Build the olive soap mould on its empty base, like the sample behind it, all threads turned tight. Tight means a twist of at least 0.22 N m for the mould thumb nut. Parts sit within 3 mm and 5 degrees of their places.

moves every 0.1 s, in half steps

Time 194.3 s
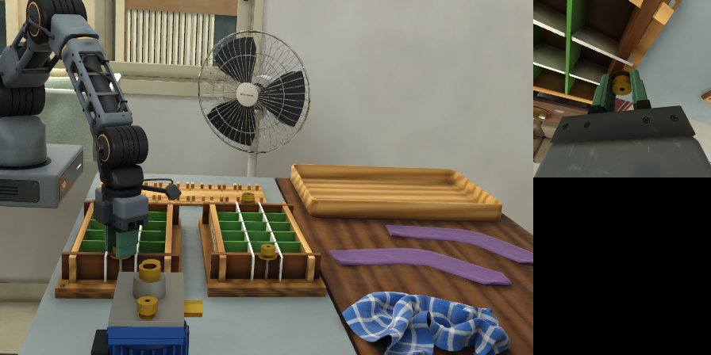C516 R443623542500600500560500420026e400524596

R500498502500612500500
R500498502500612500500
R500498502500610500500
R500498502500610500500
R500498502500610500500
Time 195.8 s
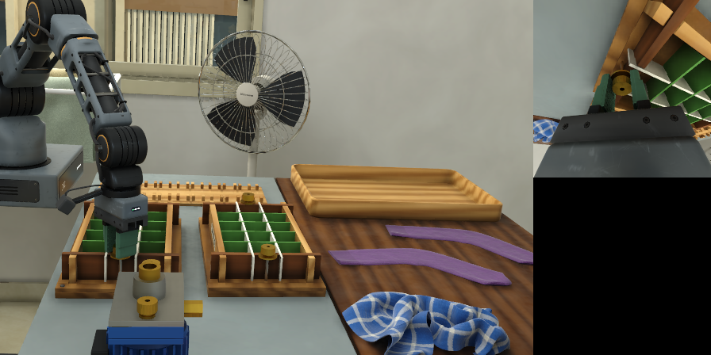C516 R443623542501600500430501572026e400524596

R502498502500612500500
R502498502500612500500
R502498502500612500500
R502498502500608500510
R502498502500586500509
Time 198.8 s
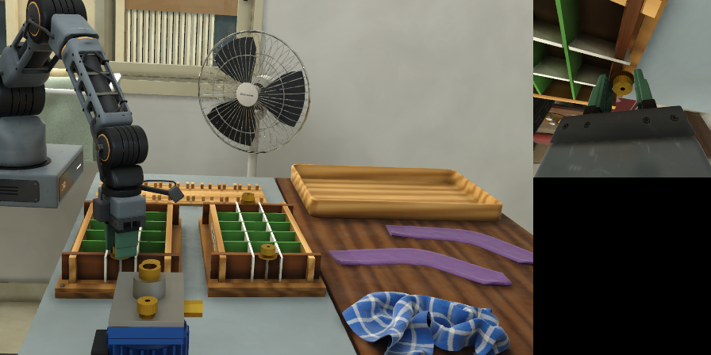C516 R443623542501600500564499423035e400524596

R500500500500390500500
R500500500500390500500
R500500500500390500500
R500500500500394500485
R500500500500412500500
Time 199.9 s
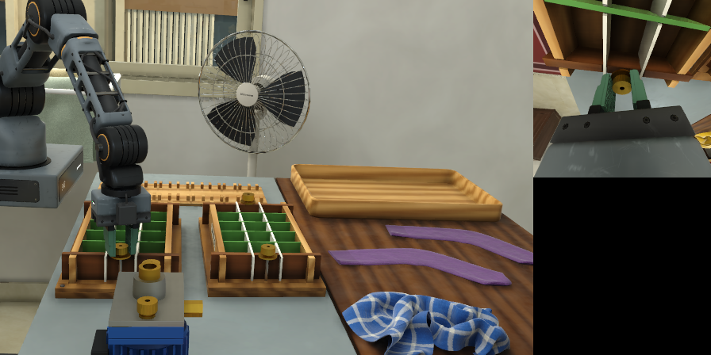C516 R443623542501600500590500543026e400524596

R500500500500500500492
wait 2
R500500500500522500500
R500500500500550500500
R500500500500578500500
R500500500500598500500
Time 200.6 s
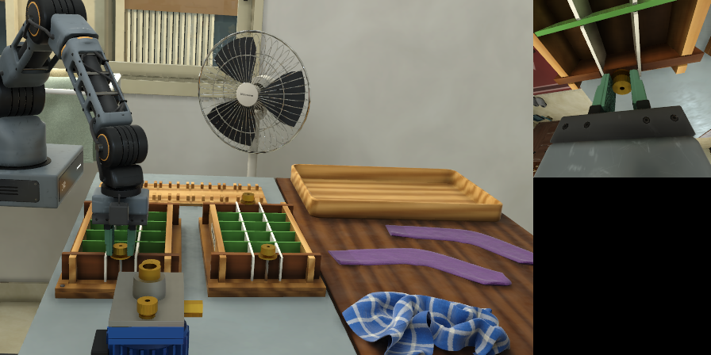C516 R443623542501600500599499510025e400524596

R500500500500610500504
R500500502500610500500
R500500502500612500500
R500500502500610500500
R500500502500612500500
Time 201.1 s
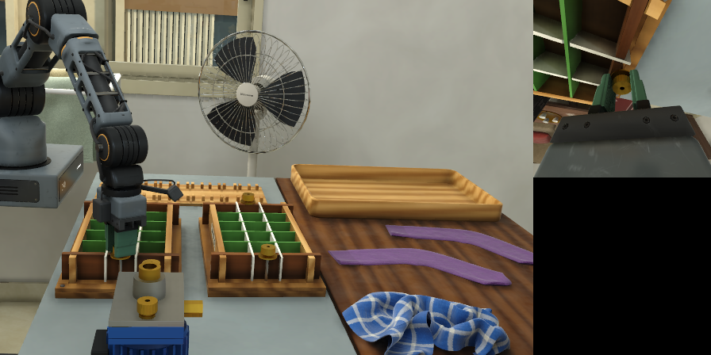C516 R443623542501600500551499414025e400524596

R500500502500612500500
R500500502500610500500
R500500502500610500500
R500500502500610500500
R500500502500610500500
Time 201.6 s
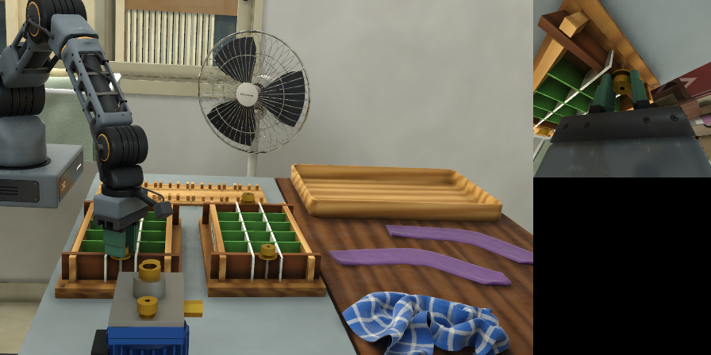C516 R443623542501600500452500412025e400524596

R500500502500610500500
R500500502500610500500
R500500502500612500500
R500500502500612500500
R500500502500610500500
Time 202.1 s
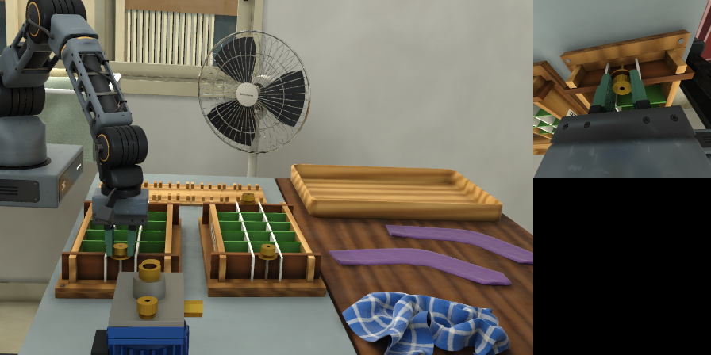C516 R443623542501600500400501498025e400524596

R500500502500610500500
R500500502500610500500
R500500502500612500500
R500500502500612500500
R502500502500610500500
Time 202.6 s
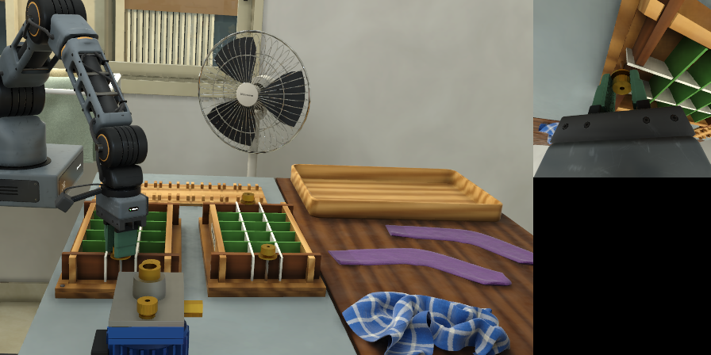C516 R443623542501600500447501585025e400524596

R502500502500612500500
R502500502500612500500
R502500502500612500500
R502500502500606500510
R502498502500588500500
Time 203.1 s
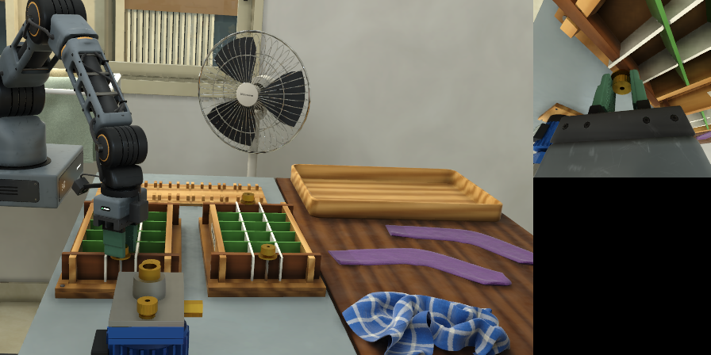C516 R443623542500600500544500590025e400524596

R502498502500560500500
R502498502500512500500
R500500500500466500500
R500500498500428500500
R500500500500404500500
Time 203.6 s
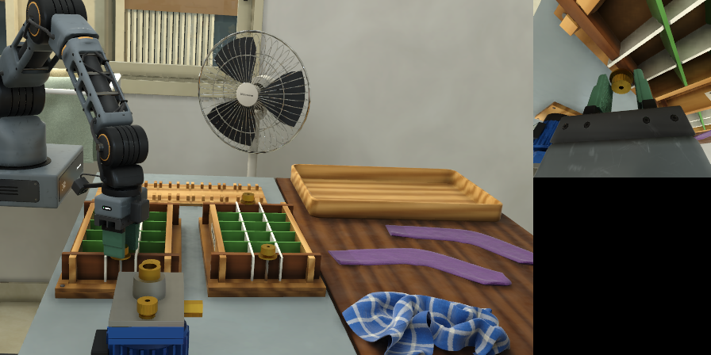C516 R443623542500600500524500597035e400524596

R500500500500396500500
R500500500500396500500
R500500500500394500500
R500500500500396500500
R500500500500394500500
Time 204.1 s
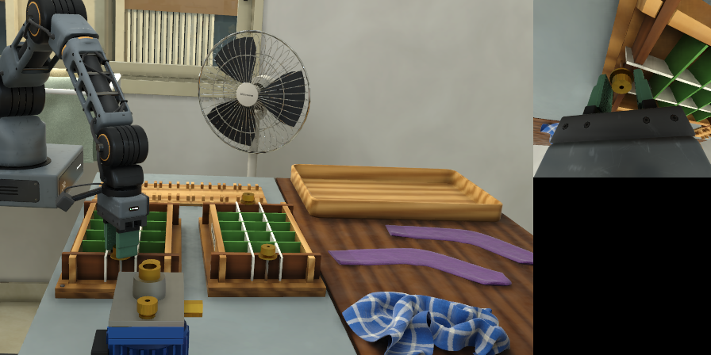C516 R443623542501600499432501574035e400524596

R500500500500394500500
R500500500500394500500
R500500500500396500500
R500500500500396500500
R500500500500394500500
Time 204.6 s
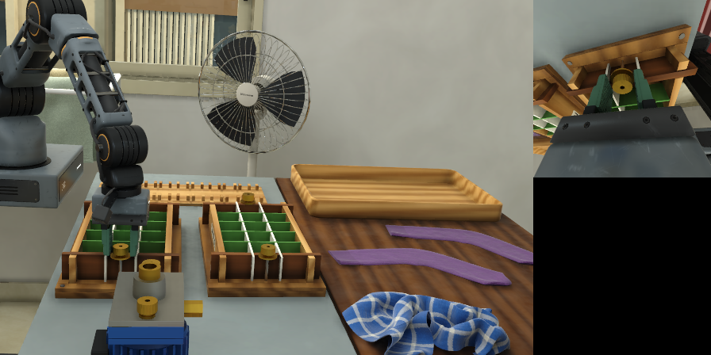C516 R443623542501600499401501484035e400524596

R500500500500394500500
R498500500500394500500
R498500500500394502500
R500500500500394502500
R502500500500394500500
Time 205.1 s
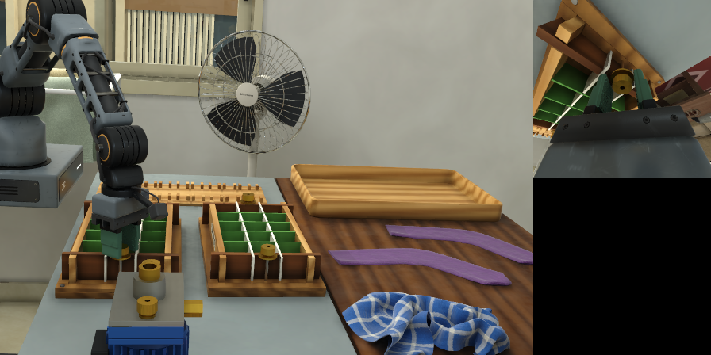C516 R443623542500600499459500409035e400524596

R500500500500394500500
R500498500500394500500
R500500500500396500500
R500500500500394500500
R500500500500394500500
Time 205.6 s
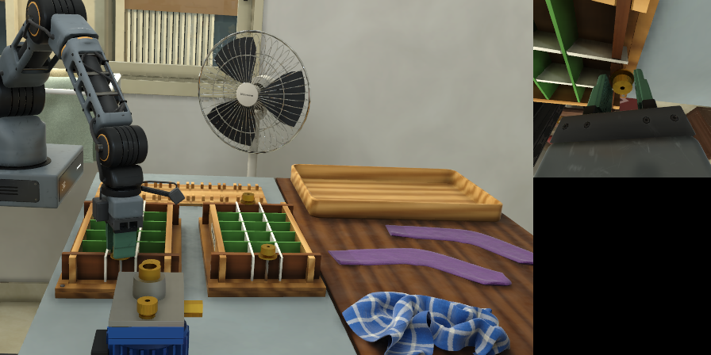C516 R443623542501600500555499416035e400524596

R500500500500394500500
R500500500500398500485
R500500500500416500500
R500500500500440500500
R500500502500468500500
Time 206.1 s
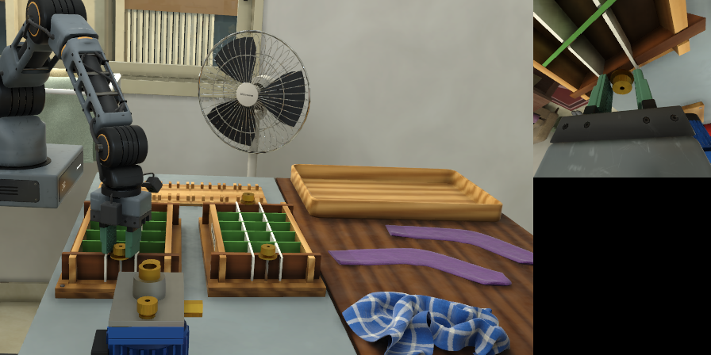C516 R443623542501600500597499476030e400524596

hold
hold
R500500500500500500500
hold
R500500500500500500490
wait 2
R500500500500520500500
R500500500500544500500
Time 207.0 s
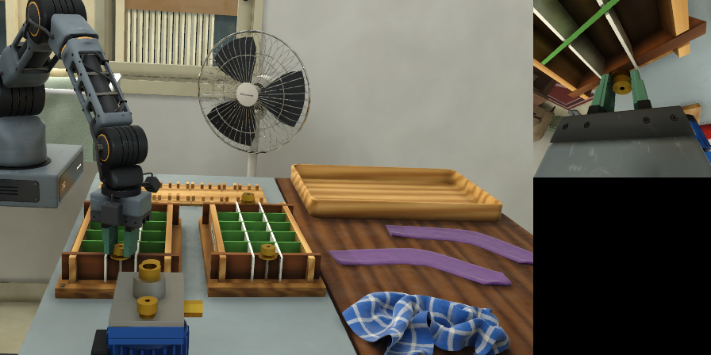C516 R443623542501600500596499473027e400524596

R500500500500570500500
R500500500500586500500
R500500500500594500500
R500500500500598500500
R500498502500598500500
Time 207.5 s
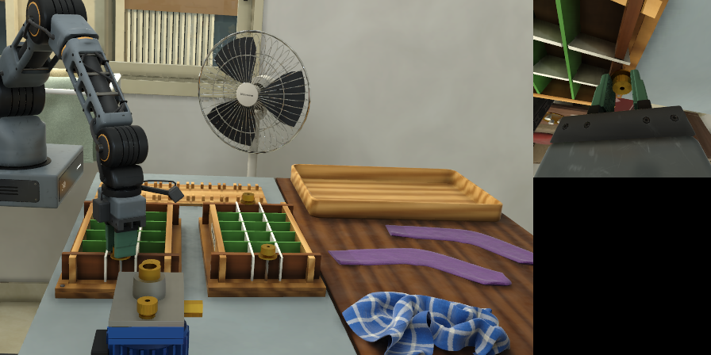C516 R443623542501600500556499417027e400524596

R500498502500598500500
R500498502500598500500
R498498502500598500500
R498498502500596500500
R498498502500594500500
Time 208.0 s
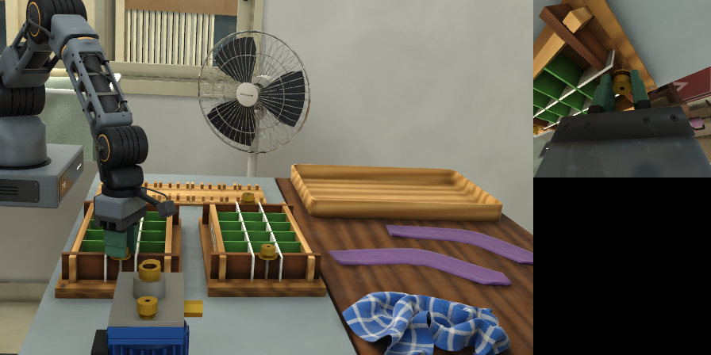C516 R443623542501600500461500408027e400524596

R500498502500578500500
R500498502500560500500
R500498502500550500500
R500498502500546500500
R499498504500546500500
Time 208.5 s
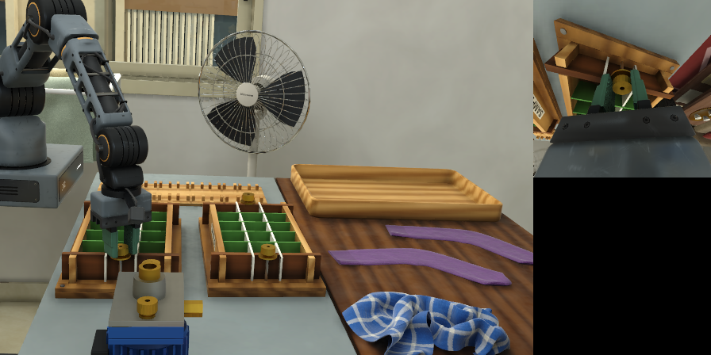C516 R443623542501600500419500441027e400524596

R499498504500546500500
R499498504500546500500
R499498504500548500500
R500498502500548500500
R500498500500546500500
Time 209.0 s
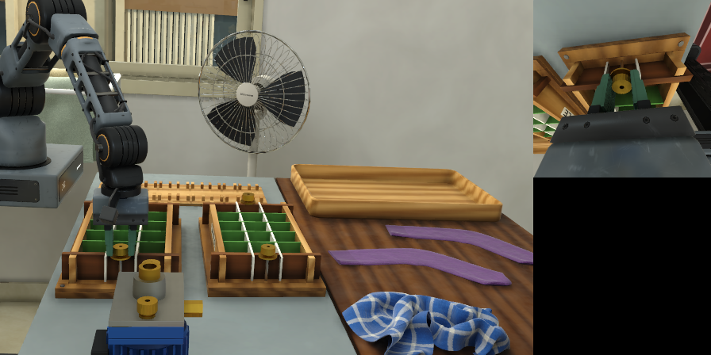C516 R443623542501600500401500486026e400524596

R500498498500546500500
R500498500500546500500
R500498500500546500500
R500498500500546500504
R500500500500500500500
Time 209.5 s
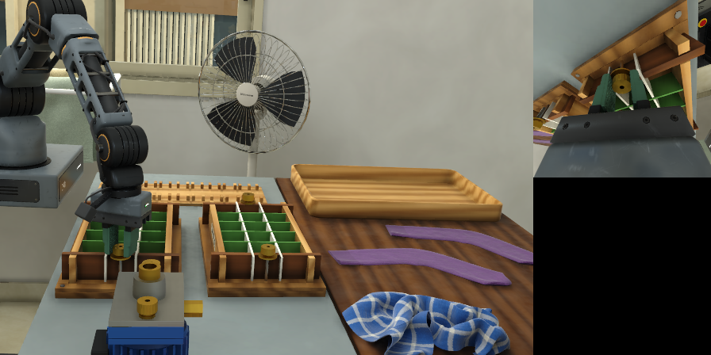C516 R443623542501600500404501527026e400524596

hold
hold
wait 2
R500500500500500500490
R500500500500508500500
R500500500500520500500
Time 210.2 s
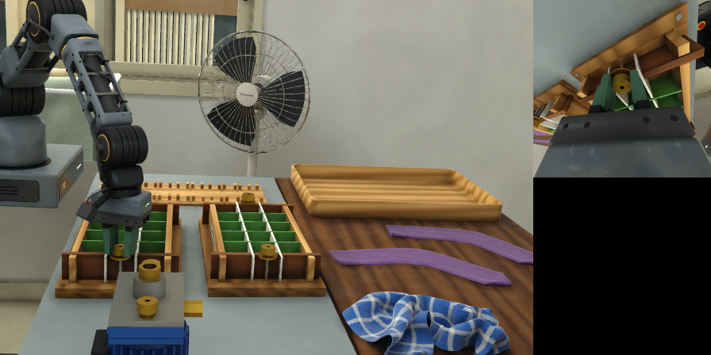C516 R443623542501600500402501522026e400524596

R500500500500526500500
R500500500500526500500
R500500500500518500500
hold
hold
